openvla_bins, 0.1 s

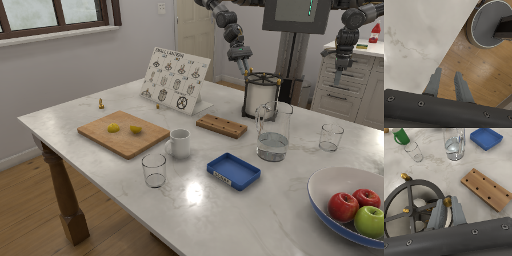R 255 -269 1298, 25 95 -20, -93 18 -31, 16. L 701 -225 1318, 2 87 48, 40 -45 80, 28. Base. Camera 622, 0 -87 -48

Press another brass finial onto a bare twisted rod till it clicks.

129 130 127 128 128 128 1 128 128 128 128 128 128 65 128 128 128
